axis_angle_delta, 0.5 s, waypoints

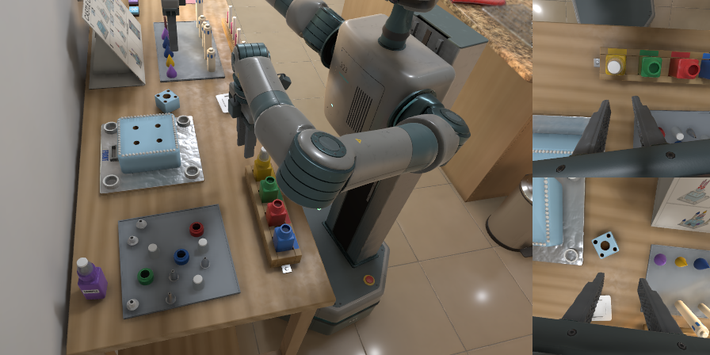R 458 -498 1068, 0 0 -100, -26 -96 0, 56. L 425 -24 1027, -1 0 -100, 3 100 0, 36. Base. Camera 768 632 1767, -35 -55 -75, -89 45 9

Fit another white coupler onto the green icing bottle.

right position: 0.0 0.0 0.0
left position: 13.6 0.7 -0.1; rotation: 0.00 -0.01 1.00 9.6
base: 0.0 0.0 0.0
